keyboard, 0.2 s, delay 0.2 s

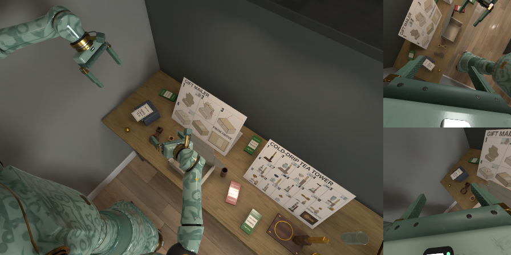R -127 853 387, -51 49 71, 85 39 35, 110. L -326 655 563, 37 91 -17, -43 0 -90, 110. Base. Camera 1280, -3 89 45, 100 3 0

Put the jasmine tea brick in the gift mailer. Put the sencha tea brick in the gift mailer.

R> d33 r22 s3 k9 e8 l6
